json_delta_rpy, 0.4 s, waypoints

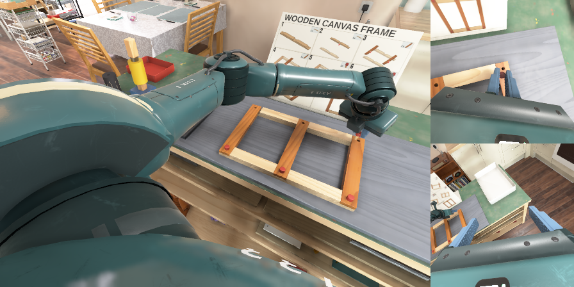R 376 -347 1286, 76 3 -65, -1 -100 -6, 110. L 676 138 936, 53 -5 -85, -9 -100 0, 13. Base. Head 51 46. Camera 81 62 1335, 44 54 -72, 77 -64 0

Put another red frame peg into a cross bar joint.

{"right": {"position": {"x": -0.3, "y": 0.8, "z": 0.2}, "rotation": {"roll": 0.0, "pitch": 0.0, "yaw": 0.1}}, "left": {"position": {"x": 1.1, "y": -2.3, "z": -5.8}, "rotation": {"roll": -0.3, "pitch": -0.3, "yaw": -0.2}, "grip": 0.00}, "base": {"forward": 0.3, "left": -0.3, "turn_left": 0.0}}
